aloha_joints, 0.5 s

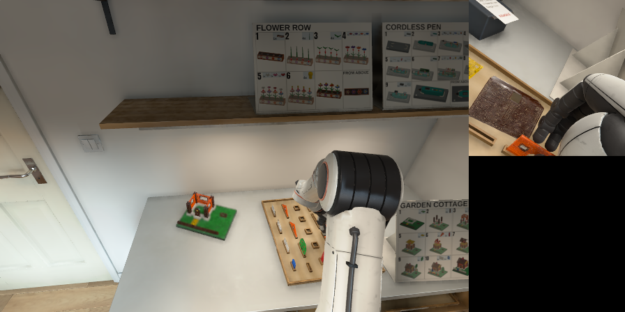R joints 17 32 108 -75 53 105, 579 -300 68, 0 -7 -100, 2 -100 7, 14, tips 21 49 177, 33 84 178, 9 84 178, -14 57 94, -30 55 85. Torso joints 536. Base. Camera 31 148 824, 84 -7 -54, -9 -100 0
[0.294, 0.556, 1.877, -1.316, 0.922, 1.837, 0.10, 0.021, 0.049, 0.177, 0.033, 0.084, 0.178, 0.009, 0.084, 0.178, -0.014, 0.057, 0.094, -0.030, 0.055, 0.085, 0.536, 0.000, 0.000, 0.000]

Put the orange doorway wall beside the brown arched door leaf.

[0.294, 0.556, 1.876, -1.316, 0.922, 1.836, 0.00, 0.022, 0.057, 0.177, 0.033, 0.077, 0.178, 0.009, 0.074, 0.178, -0.014, 0.057, 0.094, -0.030, 0.056, 0.085, 0.536, 0.000, 0.000, 0.000]
